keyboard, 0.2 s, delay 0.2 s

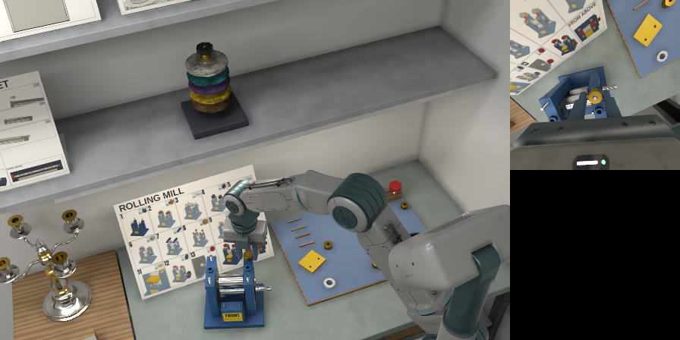R -100 1237 992, 0 100 0, 99 0 -14, 31. Base. Camera 1417, -4 68 73, 100 6 0

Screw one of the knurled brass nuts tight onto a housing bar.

> q24
